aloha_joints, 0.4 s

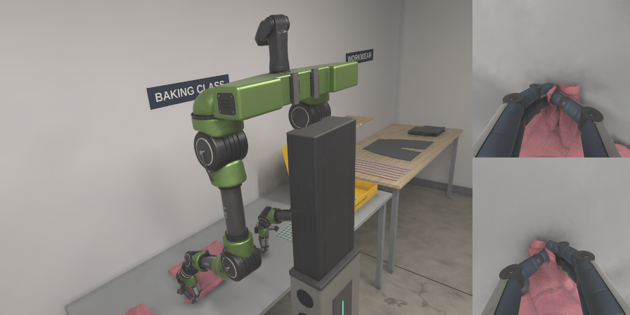R joints 2 -12 81 -22 -35 -137, 414 -242 28, 1 10 -100, -88 48 4, 0, tips 0 -7 146, 12 0 147, -12 5 148. L joints -3 -10 80 -24 -37 -133, 420 215 26, 0 -10 -100, 89 45 -5, 0, tips 0 7 145, 12 -6 147, -12 -5 147. Torso joints 841. Base. Camera -598 764 1040, 71 -62 -32, -68 -72 -10
[-0.057, -0.183, 1.395, -0.425, -0.640, -2.316, 0.00, 0.000, 0.007, 0.145, 0.012, -0.006, 0.147, -0.012, -0.005, 0.147, 0.035, -0.203, 1.418, -0.376, -0.619, -2.399, 0.00, 0.000, -0.007, 0.146, 0.012, 0.000, 0.147, -0.012, 0.005, 0.148, 0.841, 0.000, 0.000, 0.000]

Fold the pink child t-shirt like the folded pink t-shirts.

[-0.057, -0.183, 1.396, -0.426, -0.640, -2.316, 0.27, 0.000, 0.029, 0.146, 0.012, -0.026, 0.147, -0.012, -0.024, 0.147, 0.036, -0.203, 1.418, -0.376, -0.619, -2.399, 0.23, 0.000, -0.024, 0.145, 0.012, 0.028, 0.147, -0.012, 0.023, 0.146, 0.841, 0.000, 0.000, 0.000]
